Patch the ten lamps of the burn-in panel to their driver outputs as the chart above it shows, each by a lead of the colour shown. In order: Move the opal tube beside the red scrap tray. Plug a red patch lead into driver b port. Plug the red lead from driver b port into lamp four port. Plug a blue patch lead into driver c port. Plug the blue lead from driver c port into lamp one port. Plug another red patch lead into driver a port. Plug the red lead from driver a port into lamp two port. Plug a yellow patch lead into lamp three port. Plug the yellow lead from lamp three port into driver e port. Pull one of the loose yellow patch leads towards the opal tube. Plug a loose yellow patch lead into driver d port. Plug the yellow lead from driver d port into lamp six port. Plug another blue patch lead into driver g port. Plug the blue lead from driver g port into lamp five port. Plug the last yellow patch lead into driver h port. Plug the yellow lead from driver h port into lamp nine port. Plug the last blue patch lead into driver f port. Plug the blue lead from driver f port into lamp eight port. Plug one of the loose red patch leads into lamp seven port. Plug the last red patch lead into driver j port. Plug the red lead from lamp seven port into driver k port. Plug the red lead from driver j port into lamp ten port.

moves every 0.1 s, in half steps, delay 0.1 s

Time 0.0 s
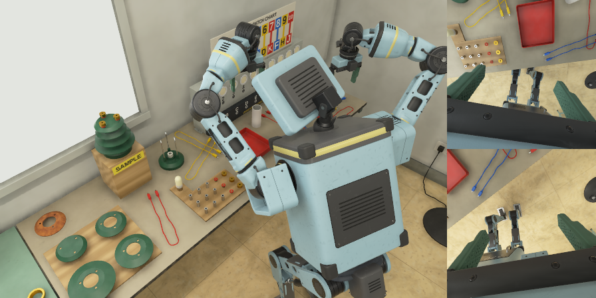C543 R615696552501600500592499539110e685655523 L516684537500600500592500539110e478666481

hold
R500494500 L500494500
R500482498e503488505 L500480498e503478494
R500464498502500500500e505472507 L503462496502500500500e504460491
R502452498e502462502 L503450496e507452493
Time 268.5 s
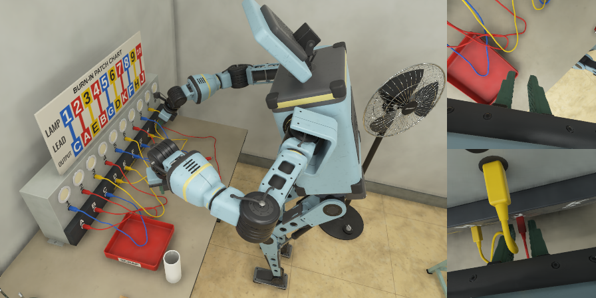C542 R436744559454588512526500597021e530684585 L465705425494597524597500526022e529658366

R549454484500480500500
R548454481500464500500
R541460480499452499500
R534466479499444499500e523482550
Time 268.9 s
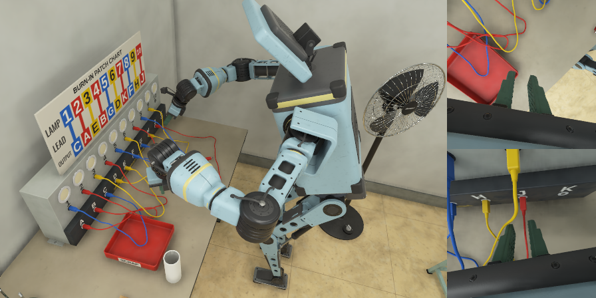C542 R445735556452588506512500599021e534682598 L465705425494597524597500526022e530658366

R534472479500442500500e521482543
R534478477500442500500
R531482474500442500500
R531488474500444500500
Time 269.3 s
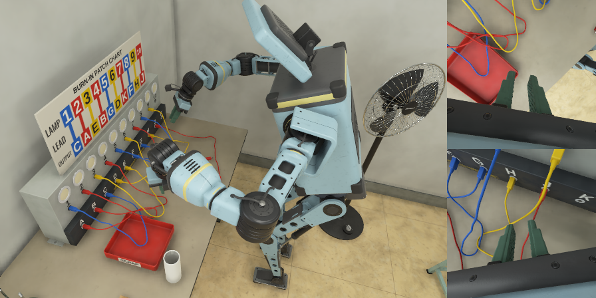C542 R454728551455588483464500593021e539679607 L465705425494597524597500526022e530658366

R531492471500444500500
R531494471499444499500
R531498471499444499500
R531502471499442501500e499500499
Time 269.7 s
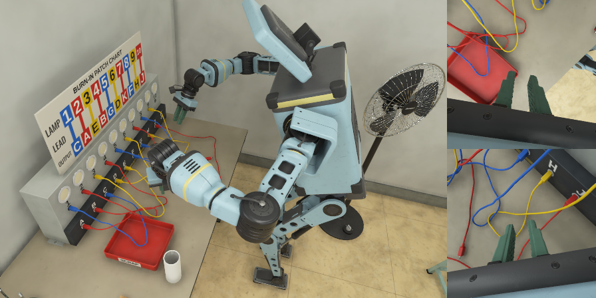C542 R461726545467588465428501570021e541679610 L465705425494597524596500526022e530658366

R529502470499442501500
R528502471500444500500
R528506471500444500500
R527506473500442500500
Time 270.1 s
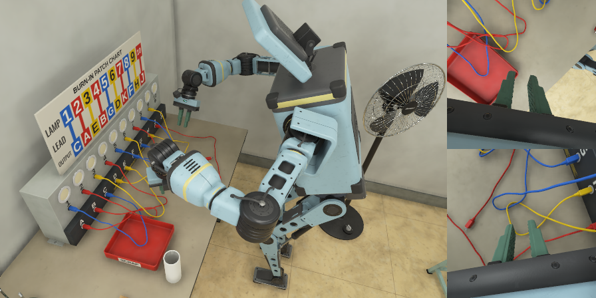C542 R468727538484587454406500533021e540680608 L465705425494597524596500526022e529658366

R528508474500442500500
R527508476500444500500
R527508476500444500500
R527506476500444500500e478494465
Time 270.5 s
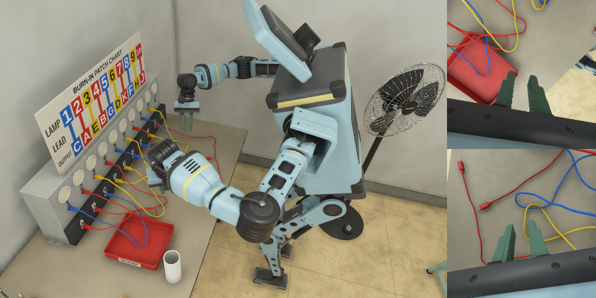C542 R473729534503587451400501495021e536682602 L465705425494597524597500526022e529658366

R527508476500442500500e478492462
R526508477500442500500e479496455
R528508477500444500500e479498455
R528508477500444500500e482496454
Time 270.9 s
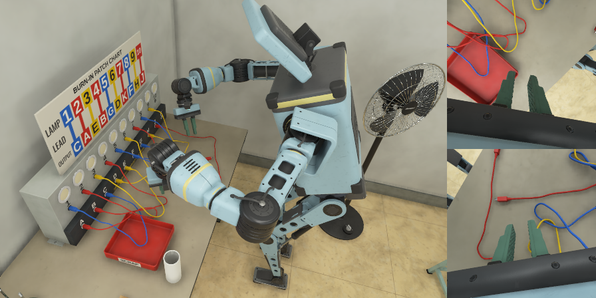C542 R479730528524587457412501453021e531681593 L465705425494597524596500526022e529658366

R527510478500444500500e481496452
R526508477500444500500e483494450
R527508478500444500500e484496449
R527510478500444500500e486496450
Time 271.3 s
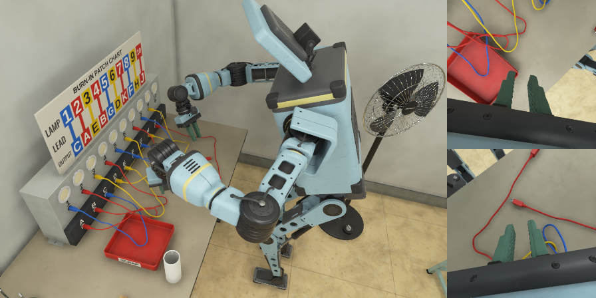C542 R485732524540587470439500420021e527680582 L465705425494597524597500526022e529658366

R527512476500444500500e488496450
R527514476500444500500e490498448
R527516476500444500500
R527522476500444500500
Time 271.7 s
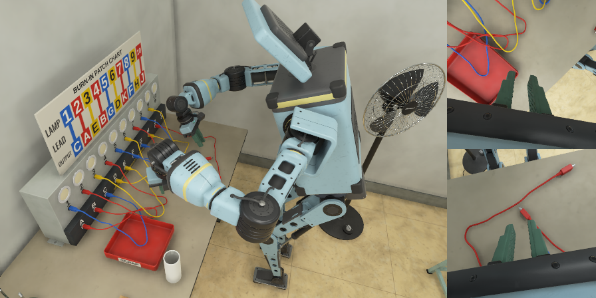C542 R491734519549586489479500402021e525679571 L465705425494597524597500526022e529658366

R521526479500452500500
R517526483500462500500
R512528489500476500500
R505528494500490500500
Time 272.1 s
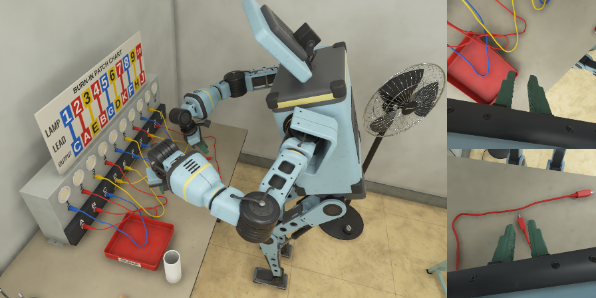C542 R496740514550586509517500402021e525681562 L465705425494597524597500526022e529658366

R501518499
hold
hold
R500502500
R503516505
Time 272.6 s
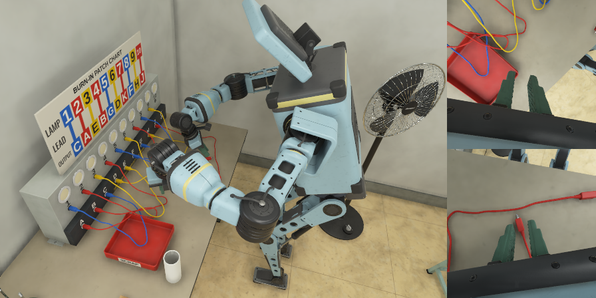C542 R497743513550586510520500402021e525683560 L465705425494597524597500526022e529658366

R505530510
R505536510500500503500
R503534505
R501526501
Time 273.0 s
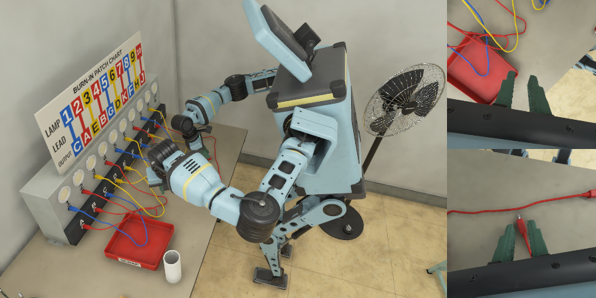C542 R498749515549587510520500402021e526686561 L465705425494597524597500526022e530658366

R500518500
hold
R500502500
hold
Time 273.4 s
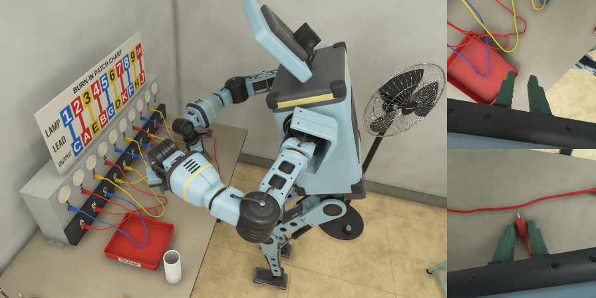C542 R498753515549587510519500402021e527688560 L465705425494597524596500526022e530658366

hold
R500500500500500500478
hold
hold
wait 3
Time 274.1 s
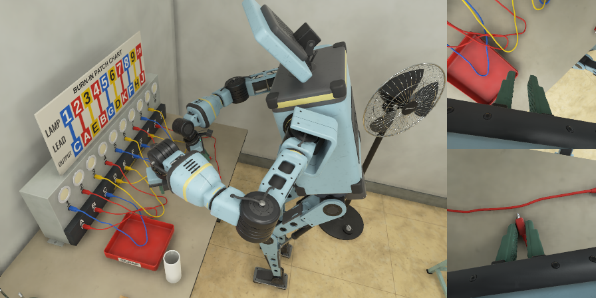C542 R498753515549587510520500402011e527688560 L465705425494597524597500526022e530658366

hold
hold
R500480500500506500500e494484510
R499458501500514500500
R495446506500530500500
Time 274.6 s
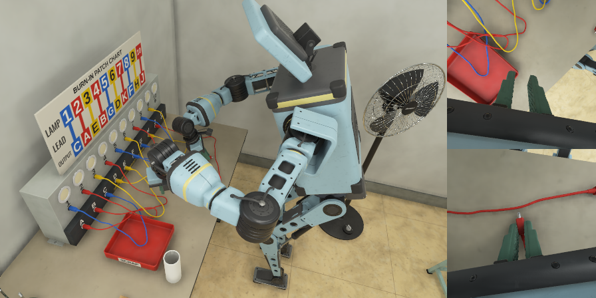C542 R498750515549587508516500401010e526686561 L465705425494597524597500526022e530658366

R492446512499546499500
R488454519499554499500
R486464525500556497500
R485472529500556497500
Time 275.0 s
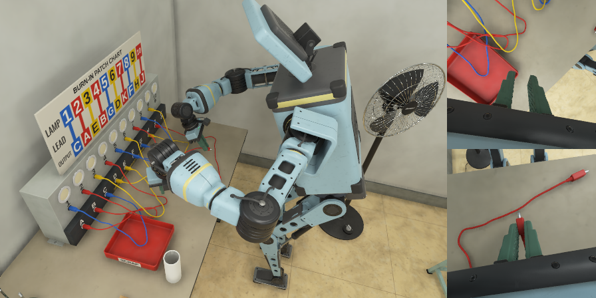C542 R496739518548587491482500402010e526683572 L465705425494597524597500526022e530658366

R483478531500556500500e514496566
R482484532500556500500e518496564
R479488532499554499500e522502560
R479490532499554499500e525506557
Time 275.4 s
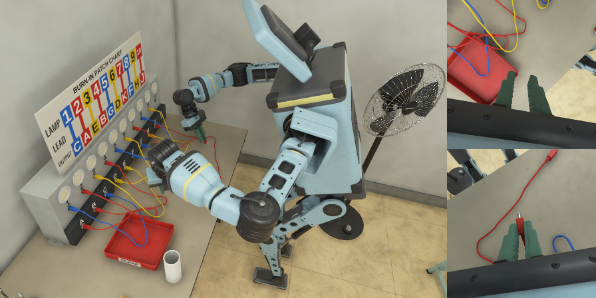C542 R492735525541587472442500418010e529683586 L465705425494597524597500526022e530658366

R479494532500556500500e528506556
R478494531500556500500e530504553
R481494531500556500500e530504551
R479494532500554500500e531504549
